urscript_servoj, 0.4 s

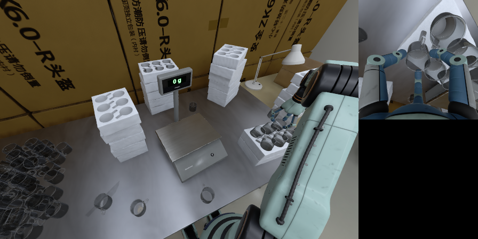R joints 60 41 72 8 63 -164, 290 -526 962, -1 0 -100, -18 98 0, 56, tips 0 -36 146, 31 17 146, -32 18 147. Torso joints 257. Base. Head -22 47. Camera 47 180 1505, 63 -26 -73, -38 -93 0
servoj([1.0505, 0.7127, 1.2546, 0.1432, 1.1082, -2.8616])
rq_move(155)
set_thumb([0.000, -0.036, 0.146])
set_index([0.031, 0.017, 0.146])
set_middle([-0.032, 0.018, 0.147])
set_torso([0.257])
set_base([0.000, 0.000, 0.0000])
set_head([-0.3867, 0.8198])

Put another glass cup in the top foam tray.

rq_move(146)
set_thumb([0.000, -0.038, 0.146])
set_index([0.033, 0.018, 0.146])
set_middle([-0.034, 0.019, 0.147])
